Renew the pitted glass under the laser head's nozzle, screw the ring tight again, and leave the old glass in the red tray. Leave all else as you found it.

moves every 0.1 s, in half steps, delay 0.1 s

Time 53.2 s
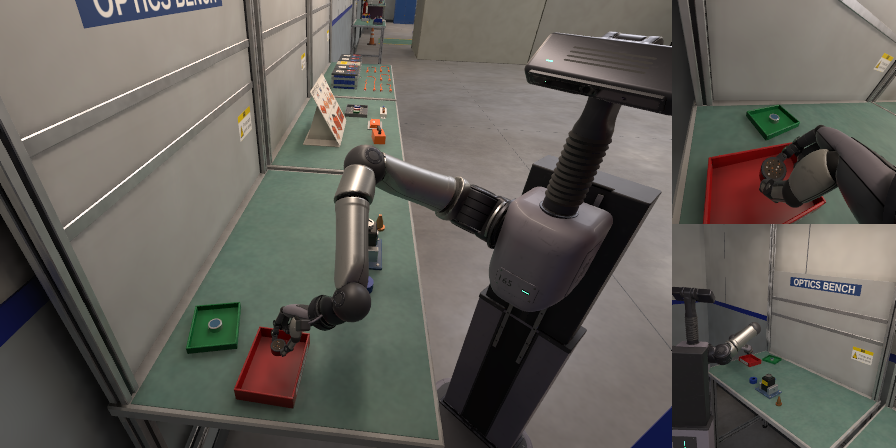C533 R477657367457585471445501583017t513517604i513556605m505537554r492536548e521583426

R487524494i502485496
R497510498t500511498i501489497
Rt500507499i500493498
Rm500499501r500500501
hold
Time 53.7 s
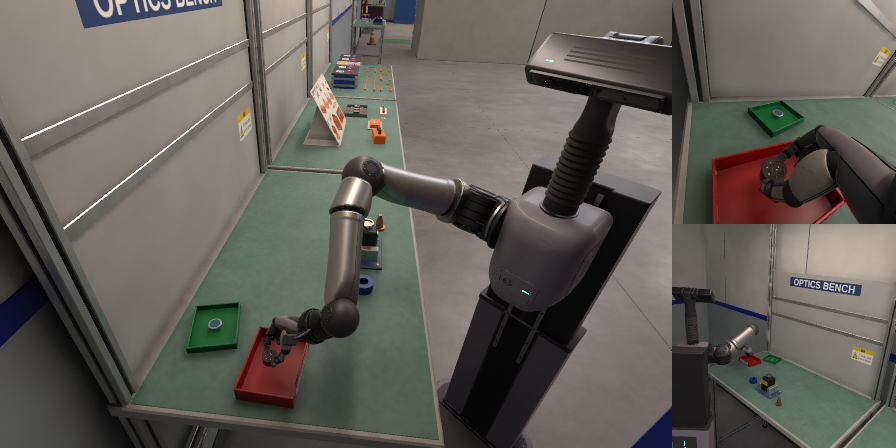C533 R474662366456585472448501585018t513517604i512557605m505538553r492536547e520587420

hold
hold
hold
R502496501
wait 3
R499510512500504500500
R498524521500506500500
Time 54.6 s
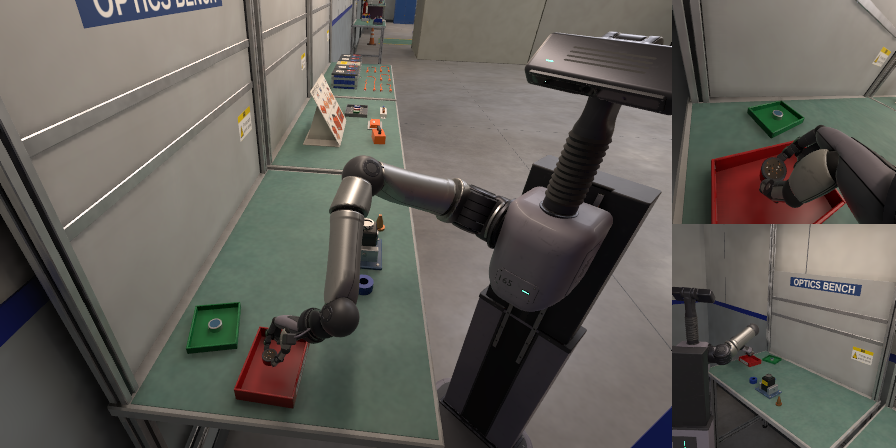C533 R474662366456585472448501585017t513517604i512557605m505537554r492536548e520587420

R497544522
R499556512
R501550503
R503538499t500505499i501494499
R503520499t500502500i500498500
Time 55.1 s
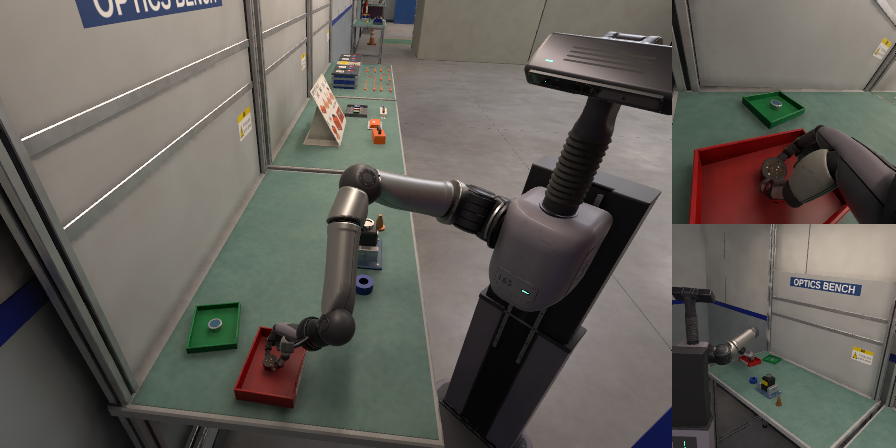C533 R473672369455585473450501587017t513517604i512557605m505537554r492536548e519592419

Rt500499500i500501500
R503502499t500498500i500502500
Rt500497500i500503500
Rt500496500i500504500
Rt500497500i500506500m500500502r500499501
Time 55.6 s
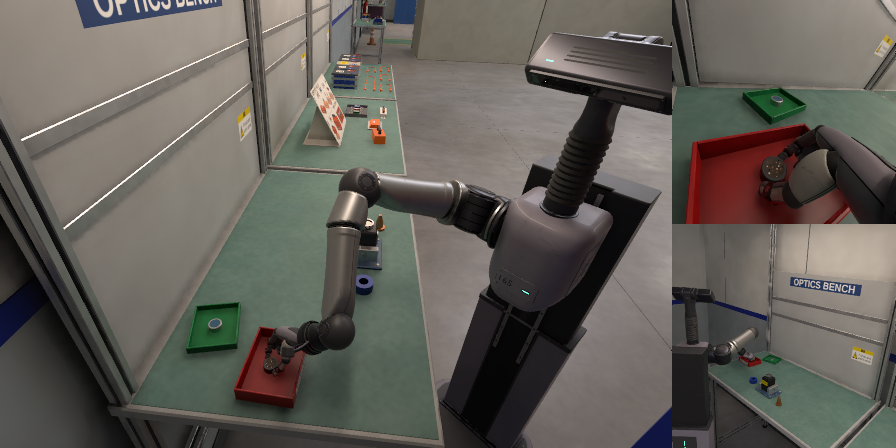C533 R473674369455585473450501587022t513514605i512560606m505537554r492536548e519593418

Rt500501500m500499505r500499504
R502494501m500500505r500498505
R502476501m500500505r500499505
R501454503t500497500i501503500m500500504r500499504
R489432509505492493500t500493500i501507500
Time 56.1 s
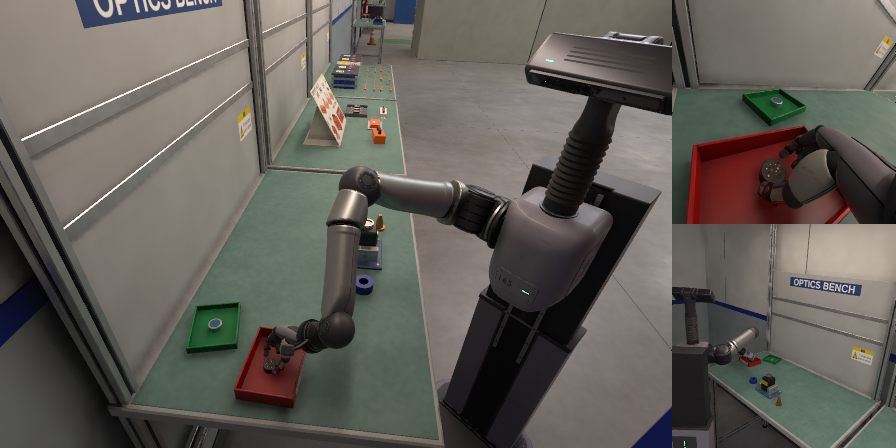C533 R473672369455585473450501587024t513514605i512565606m505537560r492534554e519593419

R470418519510480485500e507468553
R438426538519468476500i500504500
R412442554526458469500
R393466565531450465500
R385488569535446466500
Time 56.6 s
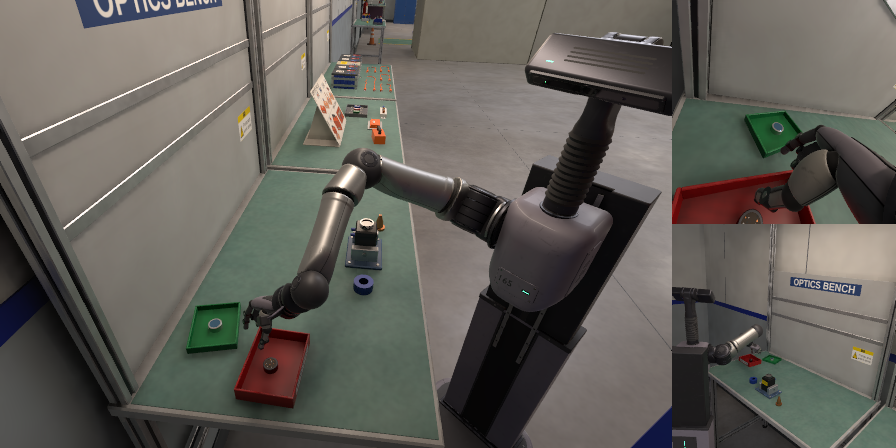C533 R461658377474594477434500575034t513507605i513571606m505536562r492534555e520587429

R385508569538448470500
R392522566536454476500
R416528552528464483500
R444530536518476491500
R472520517511488495500
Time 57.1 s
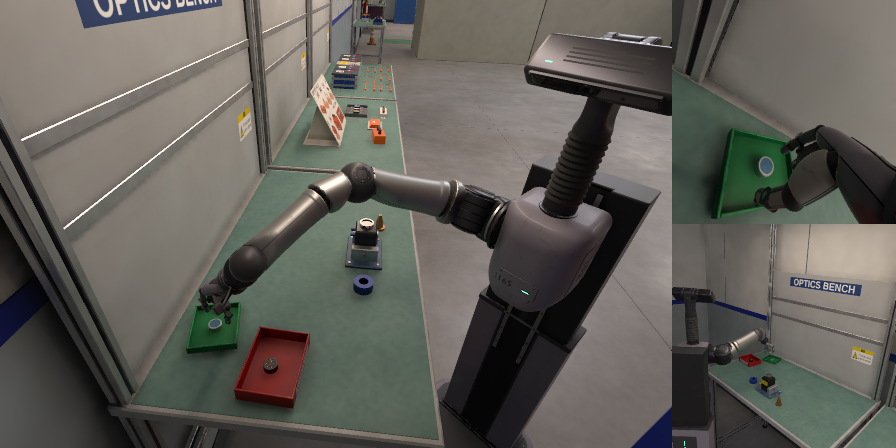C533 R439661391499600497413500548034t513507605i513571606m505536562r492534555e518594427

R490510508
R500500500502498501500
hold
R503498499
hold
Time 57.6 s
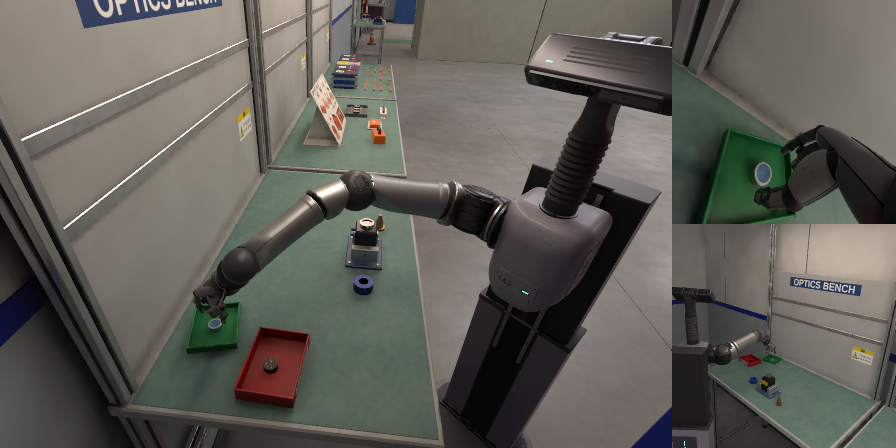C533 R436663393500600500411500545034t513507605i513571606m505536562r492534555e517598425

Rt500498500i500503500m500500504
Rt500493500i502509500m499502517
Rt500487500i505511500m499519536
Rt500485499i505514499m500546538
Ri505509498m501545524
Ri503506499m501531508
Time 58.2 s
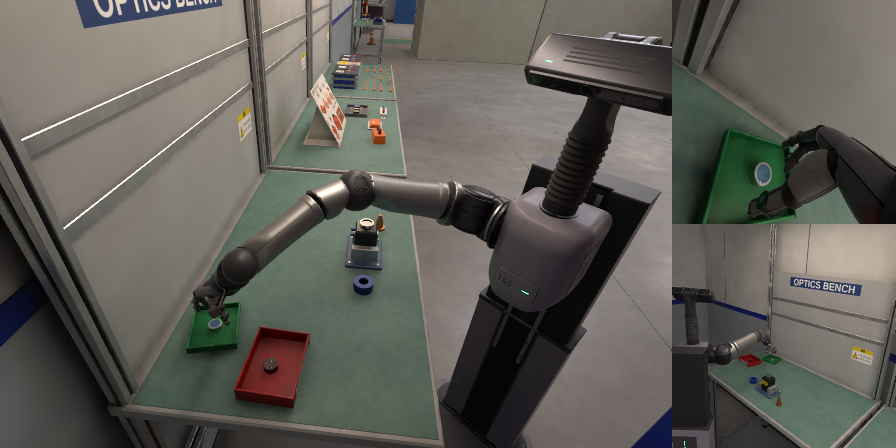C533 R436663393500600500411500545061t513495605i517584606m504554598r492534555e517598425

Rm501516500
hold
Rt500499500m500505499
hold
hold
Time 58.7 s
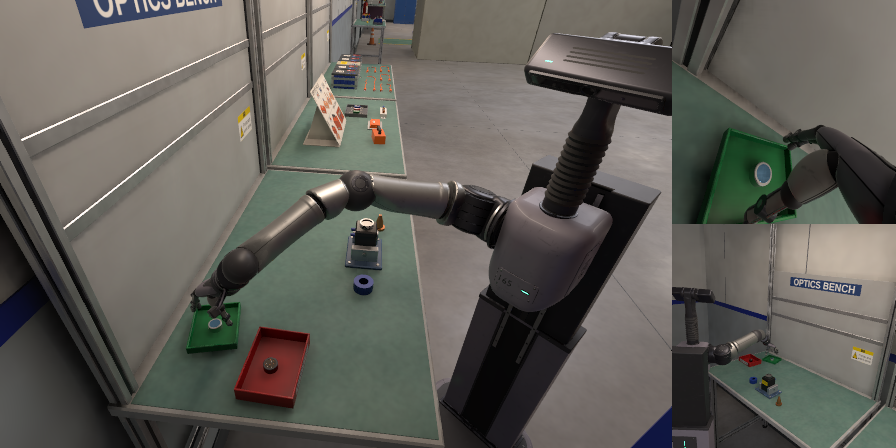C533 R436663393500600500411500545080t513489603i520590604m505589606r492534555e517598425

R502500501t500504501i500493501m500496500
R502504504t500512501i500485501m500488500
R501510506t500513501i500486501m500488500
R502514508i500488500m500488500
R499518509i500489500m500488500
R500522507t500502499i500496500m500489500
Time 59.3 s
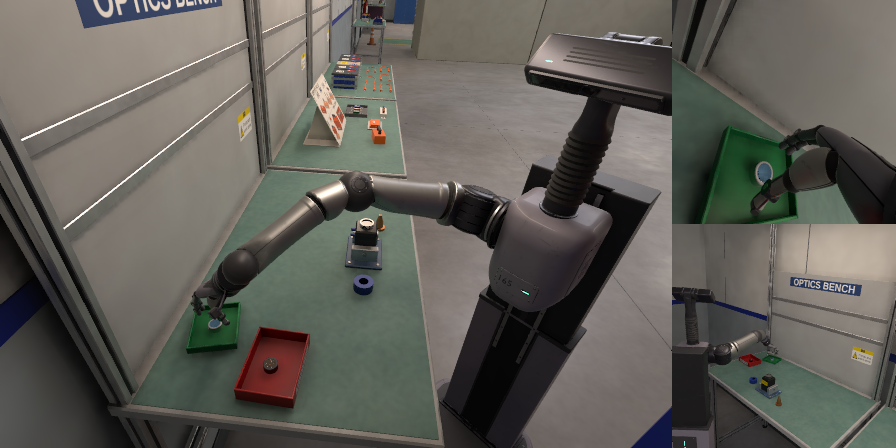C533 R436665393500600500411500545061t513501606i520574606m505577605r492534555e517599425

R501524506t500503498i500495500m500495500
R503524502t500508499m500496500
R503518499t500501500i500498500
R503514499t500508500i500494499m500494499r500500499
R503510499t500501500i500499500m500499500r500500501
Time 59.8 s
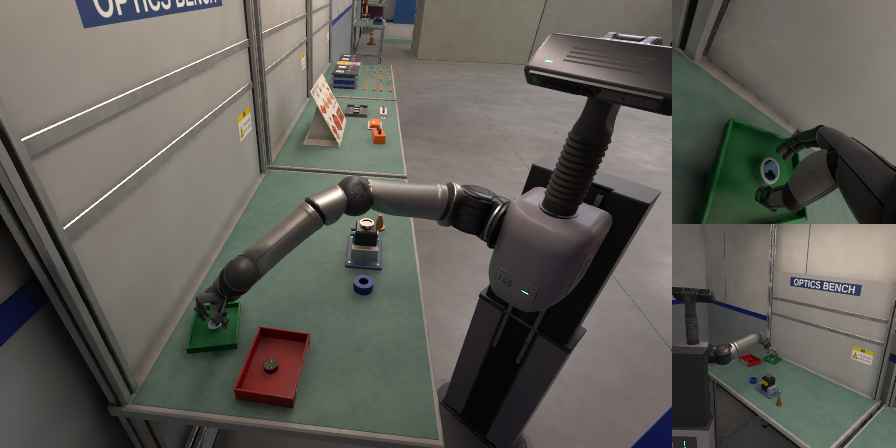C533 R436671395500600500411500545044t513509604i520566606m505566605r492534555e517601425

R503508499t500509499i500497499m500497499r500500499
R503506499t500503500i500498500m500497500r500500501
R503506499t500505500i500496500m500495500
Rt500504500
Rt500505500i500496500m500496500
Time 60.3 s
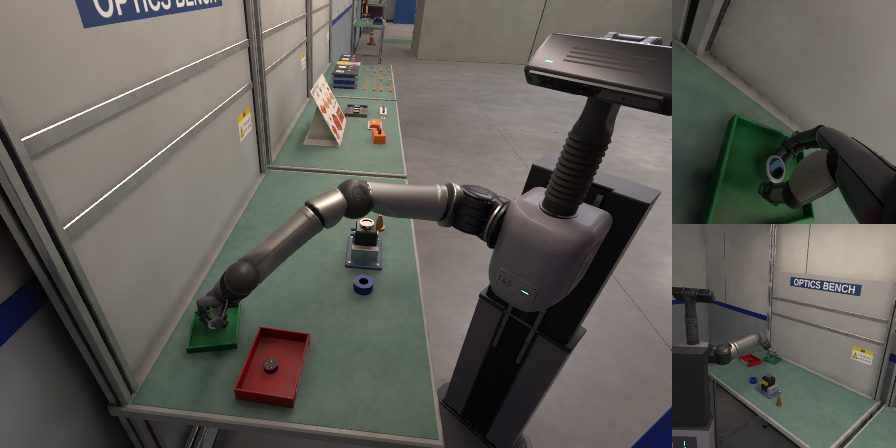C533 R436673394500600500411500545033t513515604i520561605m505561605r492534556e517603424

Rt500504500i500496500m500495500
Rt500499500i500496500m500501500
Rt500505499i500499500m500498499r500500499
R503496499t501515497i499496499m500495498r500500498
R503486499t502521495i499493498m500491497r500500497
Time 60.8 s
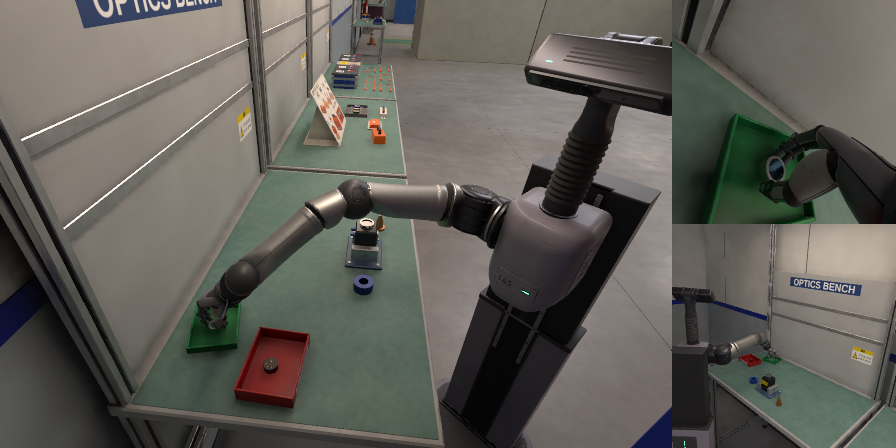C533 R436673394500600500411500545028t513517605i520557605m505558605r492534556e516603424

R506472499i499492498
R518450495t501519494i499489497m500489496r500500498
R538432487500498500500t501519494r500500498
R569418477500496500500t501520494r500500498
R596416469500496500500r500500498
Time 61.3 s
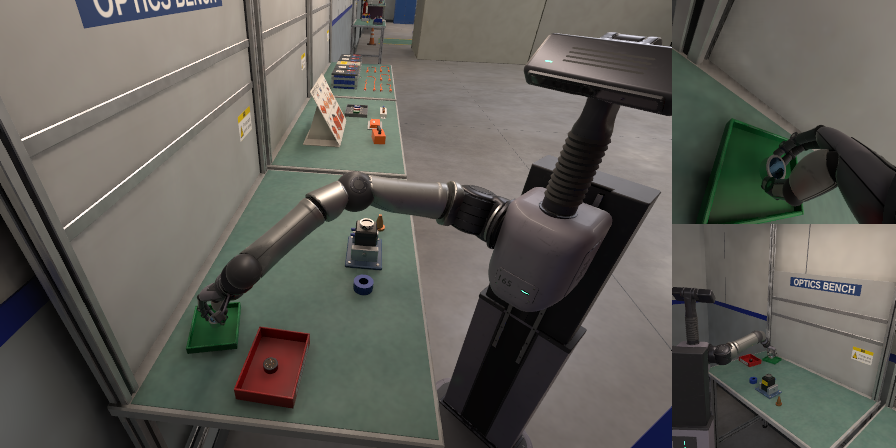C533 R438667394500600500411500545025t513520604i520557605m506558605r492534552e517598427

R617418464500494500500t502522494i498489497m499488496r500500498
R626424460500494500500t502522493r500500498
R630432458501492498500r500500498
R631438457501494498500r500501498e522460532
R634442456501494498500
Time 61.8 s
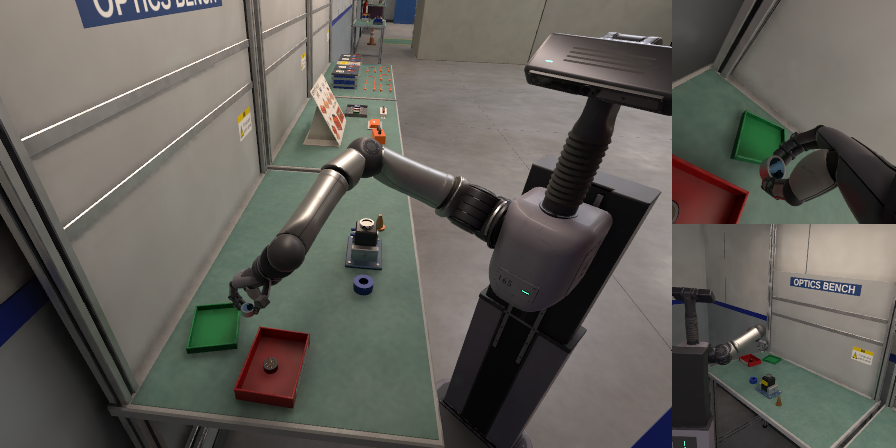C533 R462649386499600500409499541024t513520604i520557605m505557605r492534549e523583439

R634446456501494498500
R629454457501494498500
R616464461r500501499
R592480468499496497500
R564494478
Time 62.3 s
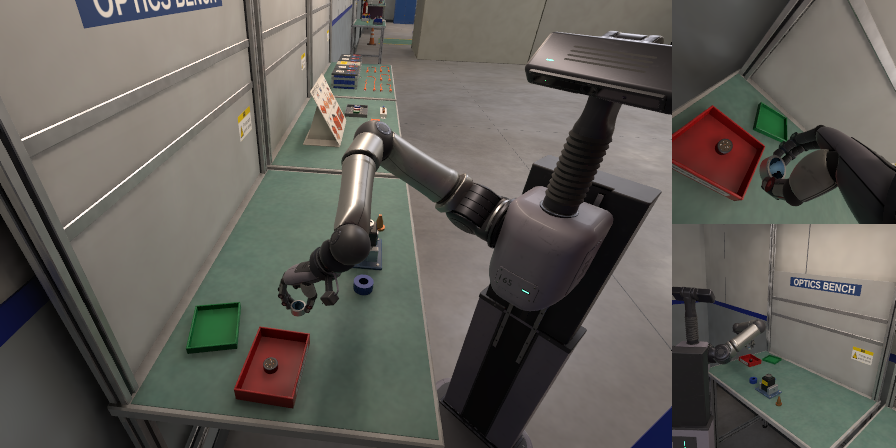C533 R490638377499600500407499537024t513520604i520557605m505557605r492535548e527575441

R534500489
R515500496500500500500
hold
hold
hold
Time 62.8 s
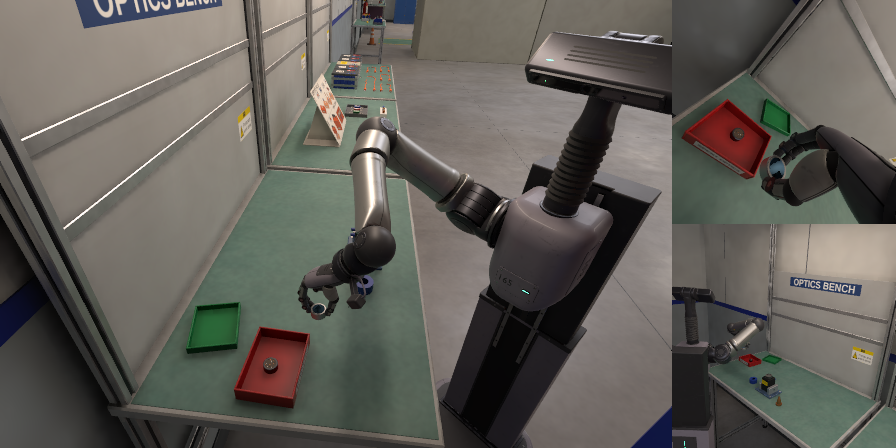C533 R498638375500600500407500536024t513520604i520557605m505557605r492536547e528573439

R501500498
B500500499
B499500494
B497501483
B495502471
B493503460
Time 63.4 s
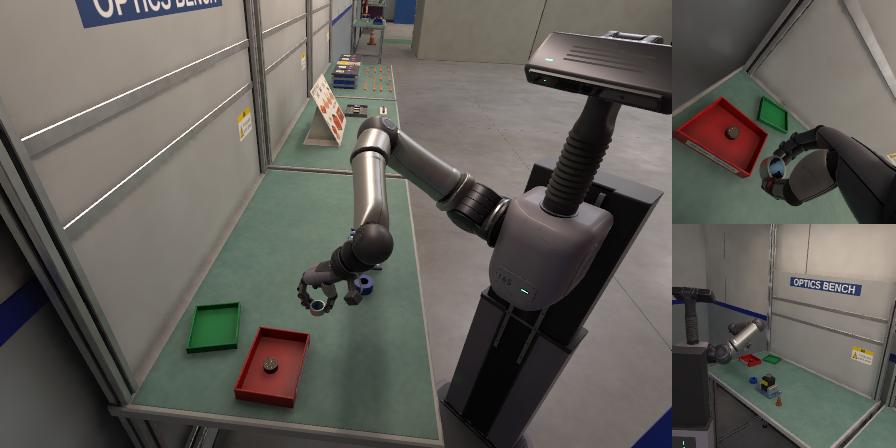C533 R497638379500600500408500539024t513520604i520557605m505557605r492536547e529573441

B491504450
B489505441
B488506434
B488506428
B487506424
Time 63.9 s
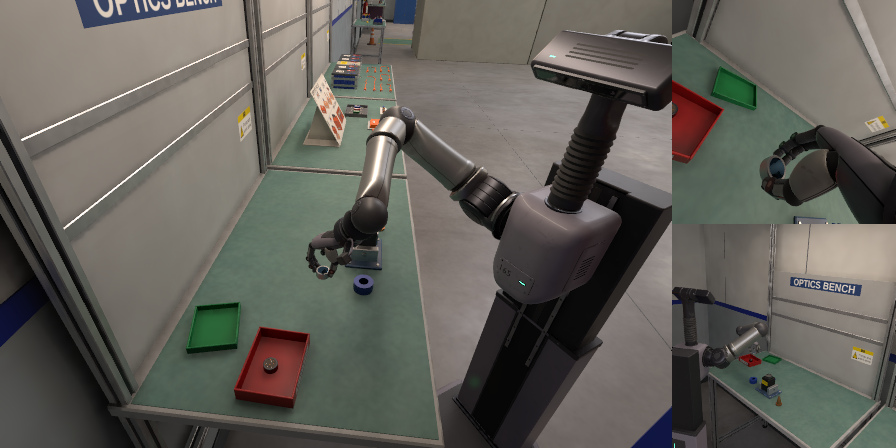C533 R500638408500600500418500557024t513520604i520557605m505557605r492536547e542573461

B486507421
B486507421
B487507423
B488506428
B488505433
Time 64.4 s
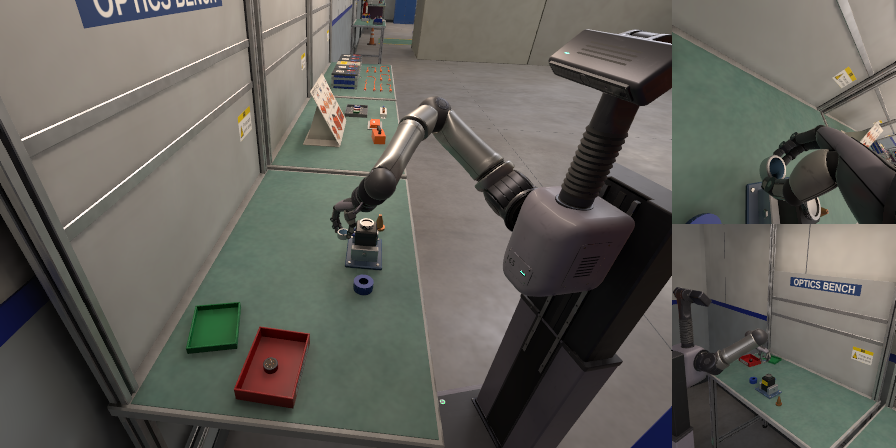C533 R513638445500600500438500578024t513520604i520557605m505557605r492536547e569573484

B490504440
B491504449
B493504459
B494503470
B497501481
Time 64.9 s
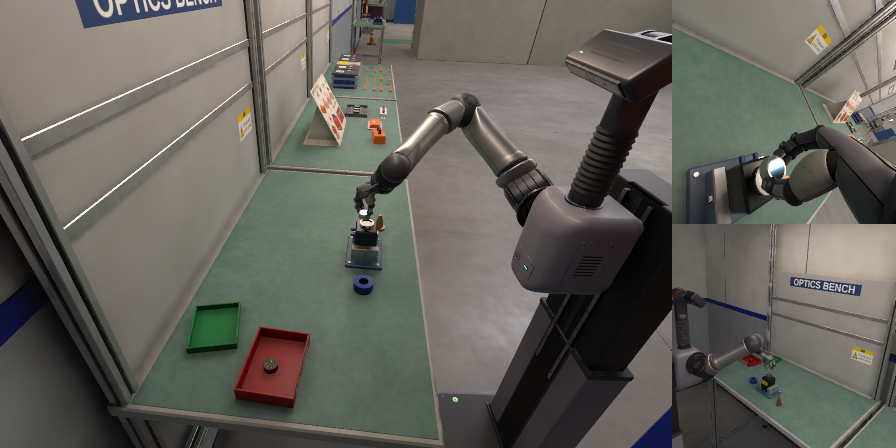C533 R528638468500600500454500589024t513520604i520557605m505557605r492536547e592573495

hold
hold
hold
hold
hold
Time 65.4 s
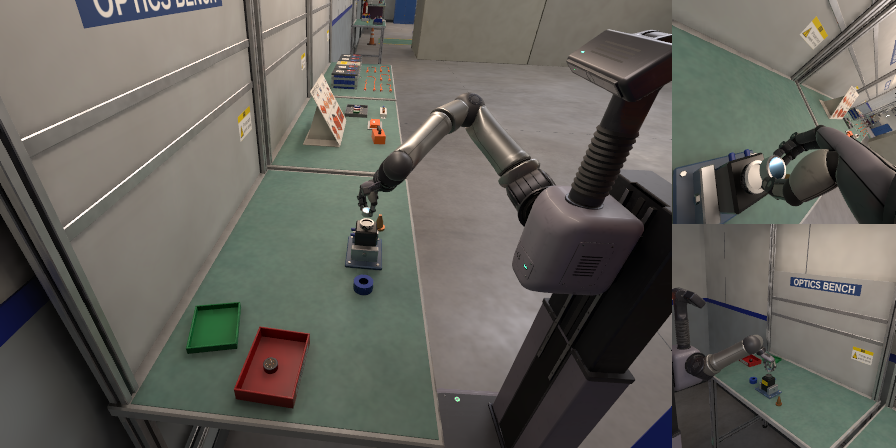C533 R529638470500600500456500590024t513520604i520557605m505557605r492536547e595573497

hold
hold
R502514498
R506528497
R506534499
R504532499
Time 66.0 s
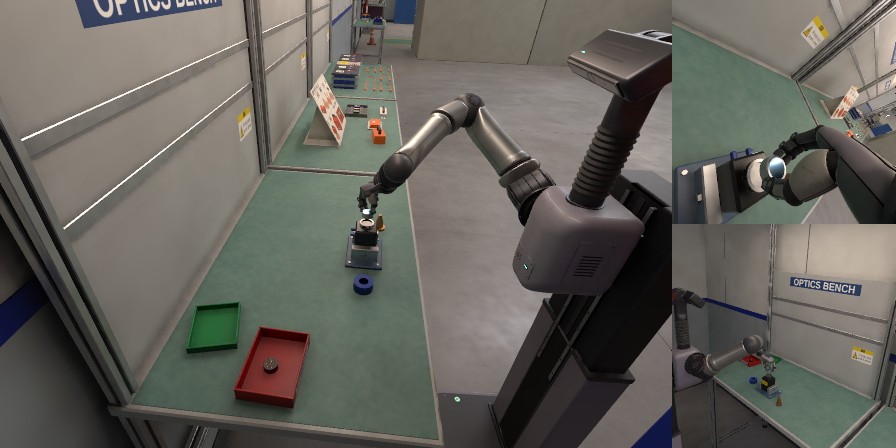C533 R530640470500600500456500590024t513520604i520557605m505557605r492536547e595573497

R502526498
R502520498
R500510498
R502506498
hold
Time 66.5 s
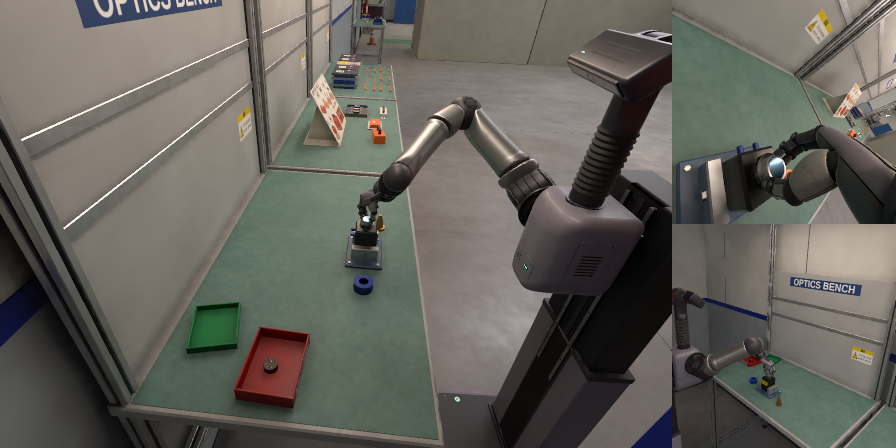C533 R530646470500600500456500590024t513520604i520557605m505557605r492536547e593575497

Rt503522493i498488496r500501500
hold
Rt502516496i499491498m500491497
Rt500506499i500497499m500497499r500499500
R502498498t499499500i500501500m500501500r500499500
